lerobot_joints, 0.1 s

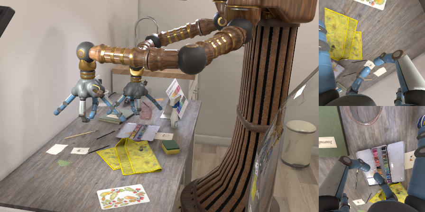R joints 19 71 -98 102 68 -87 -25, 574 67 95, 3 -2 -100, -36 93 -3, 21, tips 0 -20 163, 145 0 158, 0 20 163, -144 0 159. L joints 63 82 -90 85 82 -89 -77, 724 498 219, 0 -1 -100, 17 99 -1, 20, tips 0 20 163, 146 0 157, 0 -20 163, -146 0 157. Torso joints 346. Base. Camera 417 1830 749, 1 -95 -33, -100 -2 3
{"right_j1.pos": 18.6, "right_j2.pos": 71.0, "right_j3.pos": -98.4, "right_j4.pos": 102.3, "right_j5.pos": 67.8, "right_j6.pos": -87.1, "right_j7.pos": -25.1, "right_grip.pos": 11, "right_thumb_x.pos": 0.0, "right_thumb_y.pos": -19.9, "right_thumb_z.pos": 163.2, "right_index_x.pos": 145.4, "right_index_y.pos": 0.0, "right_index_z.pos": 157.7, "right_middle_x.pos": 0.0, "right_middle_y.pos": 20.2, "right_middle_z.pos": 162.7, "right_ring_x.pos": -144.1, "right_ring_y.pos": 0.2, "right_ring_z.pos": 159.3, "left_j1.pos": 62.8, "left_j2.pos": 82.2, "left_j3.pos": -89.5, "left_j4.pos": 85.1, "left_j5.pos": 82.2, "left_j6.pos": -89.4, "left_j7.pos": -77.3, "left_grip.pos": 10, "left_thumb_x.pos": 0.0, "left_thumb_y.pos": 19.9, "left_thumb_z.pos": 163.2, "left_index_x.pos": 146.1, "left_index_y.pos": 0.0, "left_index_z.pos": 157.3, "left_middle_x.pos": 0.4, "left_middle_y.pos": -20.1, "left_middle_z.pos": 163.3, "left_ring_x.pos": -146.2, "left_ring_y.pos": 0.0, "left_ring_z.pos": 157.5, "t1.pos": 345.9, "forward.pos": 0.0, "left.pos": 0.0, "turn_left.pos": 0.0}

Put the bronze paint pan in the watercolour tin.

{"right_j1.pos": 25.5, "right_j2.pos": 74.4, "right_j3.pos": -99.1, "right_j4.pos": 107.3, "right_j5.pos": 70.5, "right_j6.pos": -87.3, "right_j7.pos": -37.0, "right_grip.pos": 11, "right_thumb_x.pos": 0.0, "right_thumb_y.pos": -19.8, "right_thumb_z.pos": 163.3, "right_index_x.pos": 145.2, "right_index_y.pos": 0.0, "right_index_z.pos": 158.4, "right_middle_x.pos": 0.0, "right_middle_y.pos": 20.4, "right_middle_z.pos": 162.7, "right_ring_x.pos": -146.4, "right_ring_y.pos": 0.2, "right_ring_z.pos": 157.4, "left_j1.pos": 62.8, "left_j2.pos": 82.3, "left_j3.pos": -89.5, "left_j4.pos": 85.2, "left_j5.pos": 82.2, "left_j6.pos": -89.4, "left_j7.pos": -77.3, "left_grip.pos": 10, "left_thumb_x.pos": 0.0, "left_thumb_y.pos": 20.0, "left_thumb_z.pos": 163.1, "left_index_x.pos": 146.1, "left_index_y.pos": 0.0, "left_index_z.pos": 157.3, "left_middle_x.pos": 0.4, "left_middle_y.pos": -20.1, "left_middle_z.pos": 163.3, "left_ring_x.pos": -145.6, "left_ring_y.pos": 0.0, "left_ring_z.pos": 157.0, "t1.pos": 345.1, "forward.pos": -0.1, "left.pos": 0.0, "turn_left.pos": 0.0}
